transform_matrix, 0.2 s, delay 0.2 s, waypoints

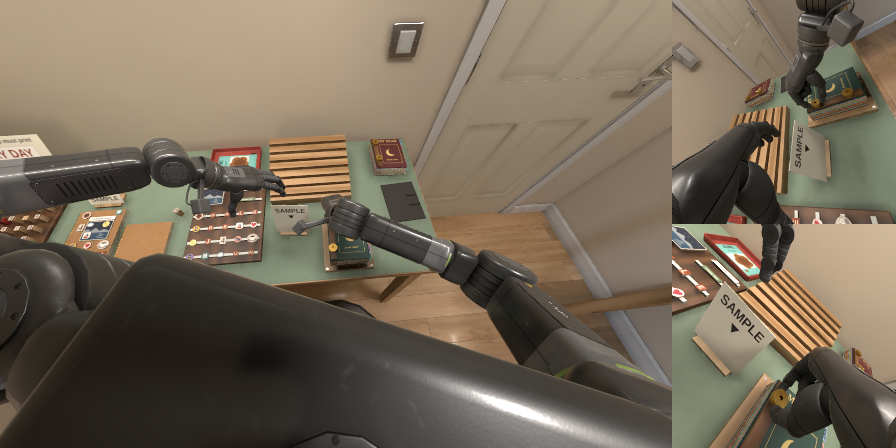R 355 129 78, 0 0 -100, 86 52 0, 9, tips 15 29 124, 15 63 126, 7 44 64, -10 42 57, -22 42 52. L 308 314 164, 0 -1 -100, -72 69 -1, 96, tips 15 23 116, 22 -117 117, 4 -117 119, -13 -118 115, -28 -113 96. Base. Head 17 62. Camera 52 21 669, 45 14 -88, 29 -96 0
right matrix: -0.518 0.855 0.000 0.355 0.855 0.518 0.004 0.129 0.004 0.002 -1.000 0.078; gripper: 0.009; thumb: 0.015 0.029 0.124; index: 0.015 0.063 0.126; middle: 0.007 0.044 0.064; ring: -0.010 0.042 0.057; little: -0.022 0.042 0.052
left matrix: -0.691 -0.723 0.001 0.308 -0.723 0.691 -0.008 0.314 0.006 -0.006 -1.000 0.164; gripper: 0.096; thumb: 0.015 0.023 0.116; index: 0.022 -0.117 0.117; middle: 0.004 -0.117 0.119; ring: -0.013 -0.118 0.115; little: -0.028 -0.113 0.096
base: 0.000 0.000 0.000
head: 0.295 1.080

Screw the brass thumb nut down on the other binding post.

right matrix: -0.453 0.891 0.003 0.355 0.891 0.453 -0.003 0.129 -0.004 0.001 -1.000 0.079; gripper: 0.011; thumb: 0.014 0.028 0.124; index: 0.015 0.064 0.126; middle: 0.007 0.044 0.065; little: -0.022 0.041 0.052
left matrix: -0.691 -0.723 0.001 0.308 -0.723 0.691 -0.009 0.314 0.005 -0.007 -1.000 0.164; index: 0.021 -0.117 0.117; middle: 0.004 -0.118 0.118; ring: -0.013 -0.117 0.116; little: -0.028 -0.114 0.095
